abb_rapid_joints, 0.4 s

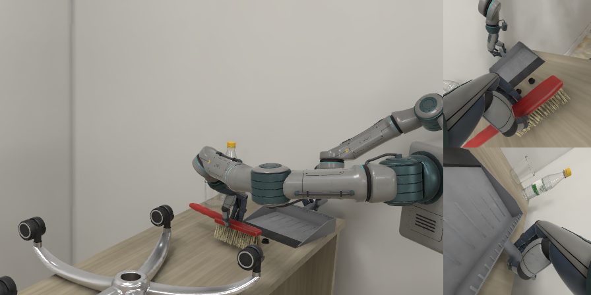R joints 113 5 37 77 66 48 -133, 670 -59 47, 7 -35 -93, 96 28 -3, 17, tips 15 29 122, 21 61 122, 4 61 123, -13 61 119, -28 58 108. L joints 79 59 96 69 -34 -85 -49, 585 305 75, -1 0 -100, -24 97 0, 31, tips 15 -19 122, 21 -65 123, 4 -65 122, -12 -64 119, -28 -62 108. Torso joints 730. Camera -842 1262 706, 82 -52 -23, -52 -85 5
T_ROB_R: MoveAbsJ [112.6,5.4,37.4,76.6,66.0,47.7,-132.6], vmax, fine, tool0;
T_ROB_R: g_MoveTo 17.1;
T_ROB_R: Set_thumb [15.1,28.6,121.8];
T_ROB_R: Set_index [21.0,60.6,122.4];
T_ROB_R: Set_middle [4.1,60.7,122.8];
T_ROB_R: Set_ring [-12.7,60.9,119.1];
T_ROB_R: Set_little [-28.0,57.9,107.7];
T_ROB_L: MoveAbsJ [78.7,59.1,95.9,69.5,-34.2,-85.1,-48.7], vmax, fine, tool0;
T_ROB_L: g_MoveTo 30.7;
T_ROB_L: Set_thumb [15.4,-19.1,121.8];
T_ROB_L: Set_index [20.9,-65.0,123.0];
T_ROB_L: Set_middle [3.9,-64.5,122.2];
T_ROB_L: Set_ring [-12.0,-64.4,119.1];
T_ROB_L: Set_little [-27.6,-61.6,107.7];
Set_torso [730.2];

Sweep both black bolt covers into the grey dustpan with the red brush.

T_ROB_R: MoveAbsJ [112.8,3.7,36.4,76.5,64.7,49.0,-131.7], vmax, fine, tool0;
T_ROB_R: g_MoveTo 1.8;
T_ROB_R: Set_thumb [15.1,45.7,115.8];
T_ROB_R: Set_index [20.8,52.8,120.4];
T_ROB_R: Set_middle [4.4,53.9,120.0];
T_ROB_R: Set_ring [-12.2,59.9,119.1];
T_ROB_R: Set_little [-27.9,57.9,107.8];
T_ROB_L: MoveAbsJ [78.3,55.9,94.7,69.0,-36.0,-81.7,-48.4], vmax, fine, tool0;
T_ROB_L: g_MoveTo 16.0;
T_ROB_L: Set_thumb [16.4,-42.3,115.7];
T_ROB_L: Set_index [20.6,-52.5,119.8];
T_ROB_L: Set_middle [4.9,-55.7,118.7];
T_ROB_L: Set_ring [-13.0,-63.4,119.1];
T_ROB_L: Set_little [-27.7,-61.6,107.7];
